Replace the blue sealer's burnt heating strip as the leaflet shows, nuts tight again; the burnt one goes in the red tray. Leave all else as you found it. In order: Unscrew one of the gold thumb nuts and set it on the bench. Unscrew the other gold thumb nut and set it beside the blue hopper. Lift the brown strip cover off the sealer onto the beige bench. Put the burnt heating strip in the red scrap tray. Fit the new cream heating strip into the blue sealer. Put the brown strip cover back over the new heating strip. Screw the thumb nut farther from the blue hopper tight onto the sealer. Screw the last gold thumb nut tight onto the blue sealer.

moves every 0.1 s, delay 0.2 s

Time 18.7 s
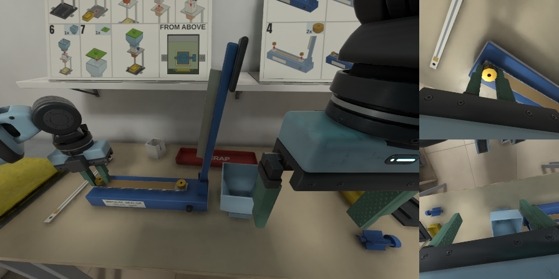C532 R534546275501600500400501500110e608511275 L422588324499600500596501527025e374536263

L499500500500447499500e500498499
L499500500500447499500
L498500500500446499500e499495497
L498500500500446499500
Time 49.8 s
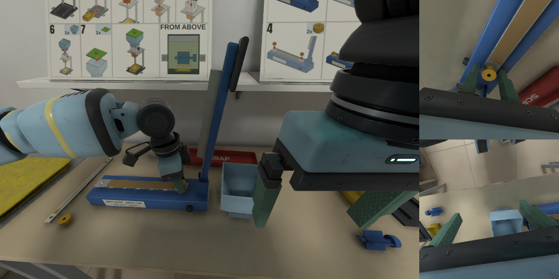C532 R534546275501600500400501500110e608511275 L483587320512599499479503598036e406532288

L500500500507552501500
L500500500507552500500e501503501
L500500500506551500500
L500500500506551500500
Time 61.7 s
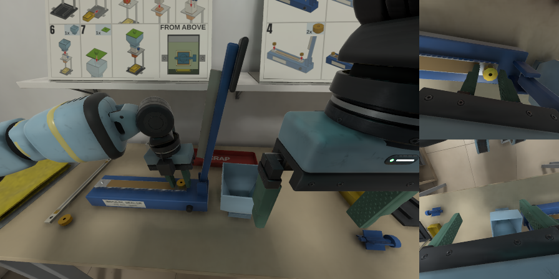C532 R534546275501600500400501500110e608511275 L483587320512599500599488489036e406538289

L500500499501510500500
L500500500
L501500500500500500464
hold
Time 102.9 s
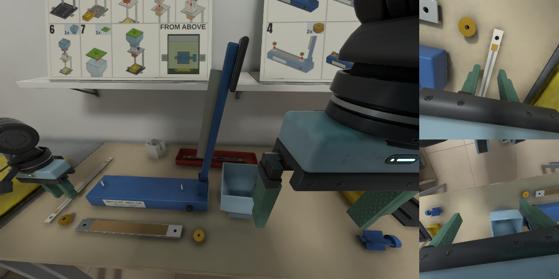C532 R534546275501600500400501500110e608511275 L394598319500600500400500507034e365545249

hold
hold
L500500500501500500466
hold
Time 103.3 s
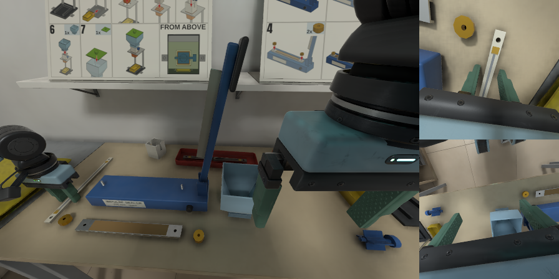C532 R534546275501600500400501500110e608511275 L395603319499600500400500507034e365546249

hold
hold
hold
hold
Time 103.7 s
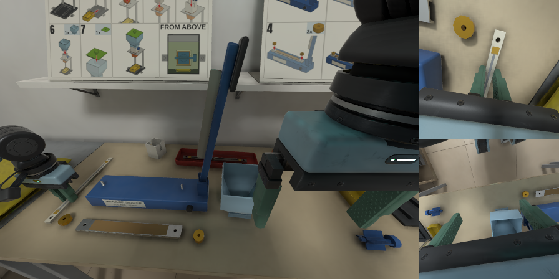C532 R534546275501600500400501500110e608511275 L395603319500600500400499507015e364546248

L500495500
L501488500500502500500
L508477500500510499500e501491502
L517469500501520499500e503487505
L525468500502530499500
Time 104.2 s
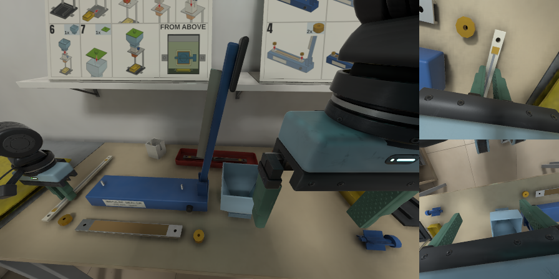C532 R534546275501600500400501500110e608511275 L395601319500600500400500508015e364545248

L531473500502537499500
L534479500502540500500
L536483500502540500500
L537488499501540501500e510493517
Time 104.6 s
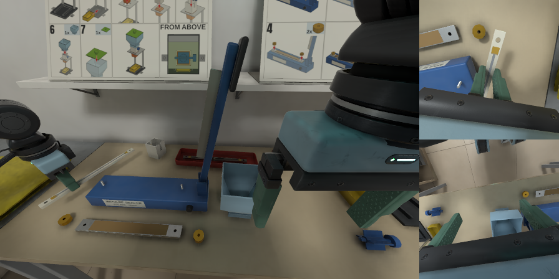C532 R534546275501600500400501500110e608511275 L407587319502600502417501556015e366540251

L540494498500540502500e513492520
L542498498500540502500e516494522
L540501498499538502500e517496523
L532501498499530502500
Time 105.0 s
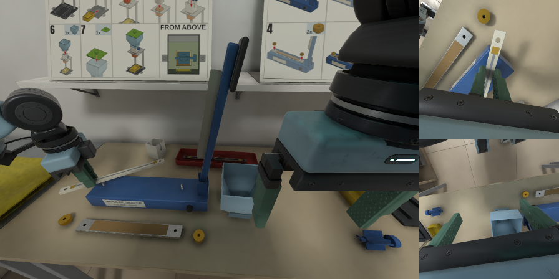C532 R534546275501600500400501500110e608511275 L424582319502600502465499594015e371538259

L523501499500521501500
L512502499500511500500
L504503500
L500503500
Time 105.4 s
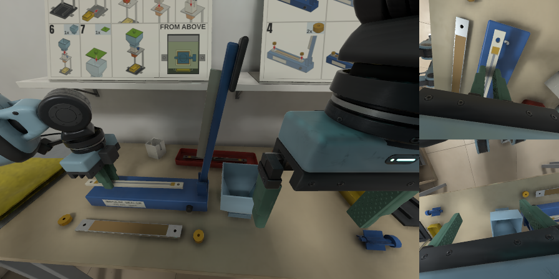C532 R534546275501600500400501500110e608511275 L436583318500600500506500600015e378536268

L499502500
L499501500
L500501500
hold
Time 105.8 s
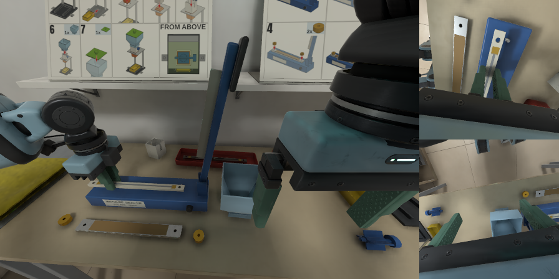C532 R534546275501600500400501500110e608511275 L436584318500600500506500600015e378537268

hold
hold
L500499509
L500499517
L500500513
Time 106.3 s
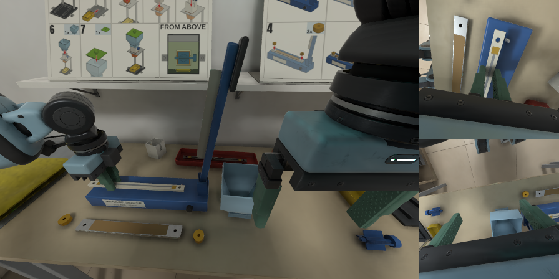C532 R534546275501600500400501500110e608511275 L437584318500600500506500600015e378537268

L500501504
L500501500
L500501500
L500501500
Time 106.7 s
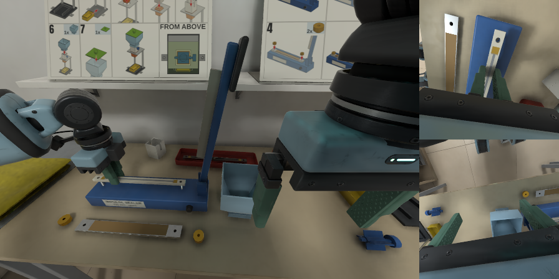C532 R534546275501600500400501500110e608511275 L436584323500600500506500600015e380537271

L500501500
hold
hold
L500503500
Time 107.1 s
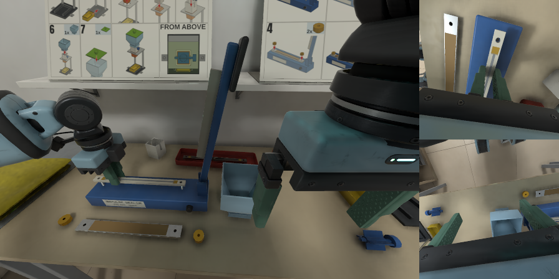C532 R534546275501600500400501500110e608511275 L436585323500600500506500600015e380537271

L500506500
L500508500
L500507500
L500504500
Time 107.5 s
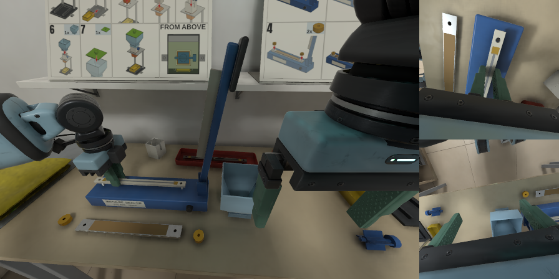C532 R534546275501600500400501500110e608511275 L437587323500600500506500600015e380538271

hold
hold
L500505500
L500510500e499500499
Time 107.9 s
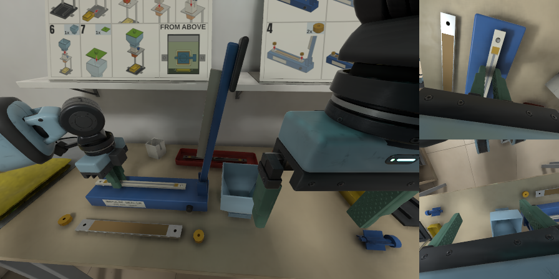C532 R534546275501600500400501500110e608511275 L437588323500600500506500600015e380539271

L500508500
hold
hold
hold
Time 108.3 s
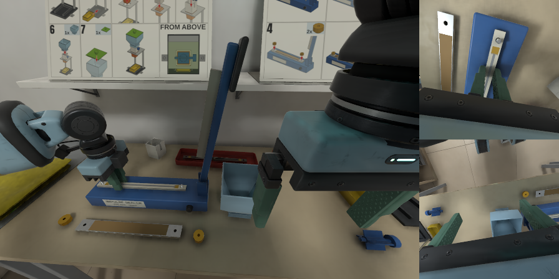C532 R534546275501600500400501500110e608511275 L437591323500600500506500600015e380539271

L499503500500500501515
hold
L500501500500500500500
hold
hold
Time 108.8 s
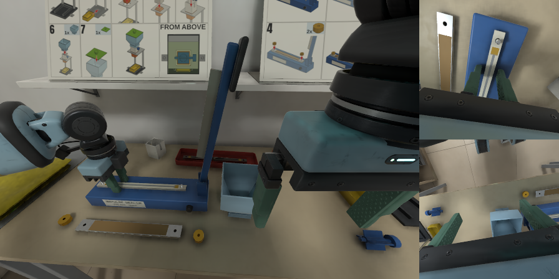C532 R534546275501600500400501500110e608511275 L436591323500600500506500600030e380539271

hold
L500494500
L500487498500500500518
L500482491
L500483482
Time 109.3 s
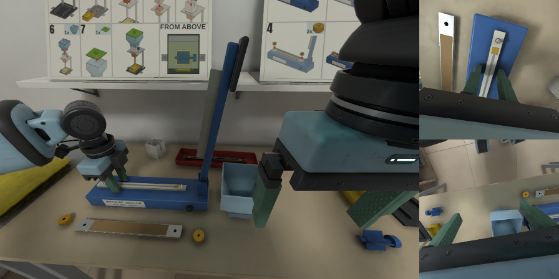C532 R534546275501600500400501500110e608511275 L436589323500600500506500600030e380539270

L499492474
L499502469500499501500
L499507467
L498508468
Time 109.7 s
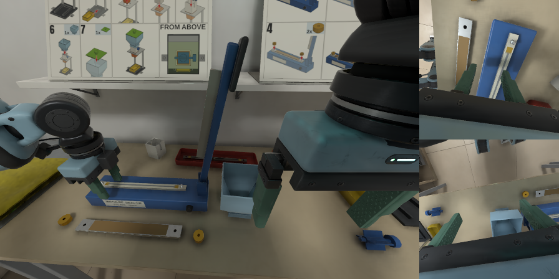C532 R534546275501600500400501500110e608511275 L436584314499600501506500600048e377537267

L498508473499501499500e488501484
L498507479
L499504488
hold
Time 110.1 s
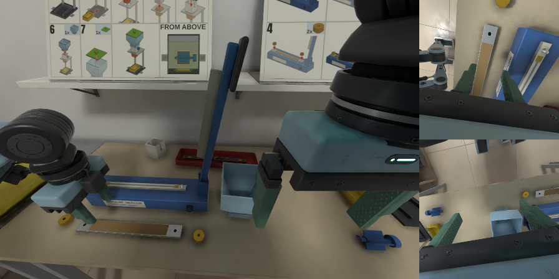C532 R534546275501600500400501500110e608511275 L435587302499600500506500600048e371539260

hold
hold
L500512500500500500496
L500525500
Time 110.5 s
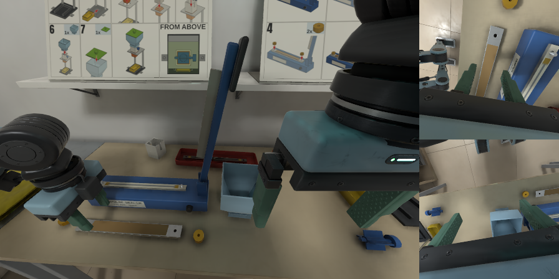C532 R534546275501600500400501500110e608511275 L435588299500600500506500600048e370539258

L499530500
L500529501
L500522500
L500513500
